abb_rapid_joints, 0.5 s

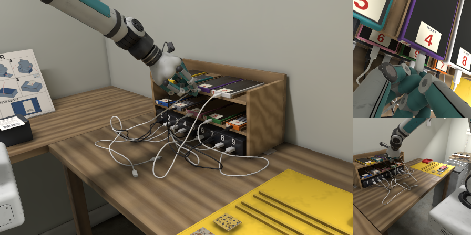R joints -12 12 111 137 -25 -25, 682 63 172, 64 -15 -75, -28 -96 -5, 5, tips 0 -3 142, -21 7 91, 7 11 148, 15 3 115, 9 -7 117. Torso joints 549. Base. Camera 165 -793 459, 45 83 -34, 86 -50 -7
MoveAbsJ [-12.3,12.0,111.1,136.7,-24.6,-25.3], vmax, fine, tool0;
g_MoveTo 4.6;
Set_thumb [0.0,-3.4,142.4];
Set_index [-21.1,7.1,90.7];
Set_middle [6.8,10.7,147.7];
Set_ring [14.6,2.8,114.9];
Set_little [9.3,-7.2,116.5];
Set_torso [548.5];
Set_base [0.0,0.0,0.0];

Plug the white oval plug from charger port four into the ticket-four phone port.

MoveAbsJ [-12.9,12.5,111.0,132.8,-24.9,-22.9], vmax, fine, tool0;
g_MoveTo 0.0;
Set_thumb [0.0,-0.6,140.8];
Set_index [-19.9,6.7,92.3];
Set_middle [5.2,5.8,145.1];
Set_ring [13.7,-1.9,111.1];
Set_little [11.4,-3.7,112.5];
